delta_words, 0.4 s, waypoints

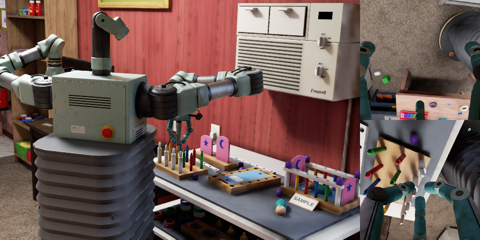R 8 502 1795, -1 100 0, -89 0 -45, 20, tips 0 -18 147, 15 8 146, -15 9 147. L -530 381 1968, 0 100 0, 97 0 -26, 142, tips 0 82 147, 71 -41 147, -71 -41 147. Base. Camera 669, 1 23 97, 100 -2 0

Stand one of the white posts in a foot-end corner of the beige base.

R right 9 down 50 near 11 ccw 2t500501499i500500500m500500499 L right 0 B500500500
